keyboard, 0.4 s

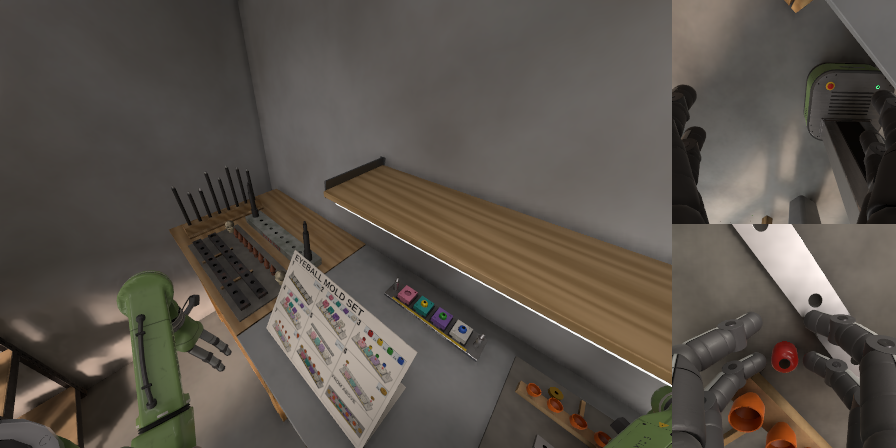R 582 721 80, 1 99 -14, -99 0 -12, 31, tips 18 -24 147, 18 23 147, -18 23 146, -18 -23 146. L -354 617 278, 0 100 0, 100 0 -7, 126, tips 18 74 147, 18 -74 147, -18 -74 147, -18 74 147. Base. Camera 755, 0 59 81, 100 0 0

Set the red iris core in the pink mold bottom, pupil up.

R> x11 thumb 0 5 0 index 0 -5 0 middle 0 -4 -1 ring 0 4 0
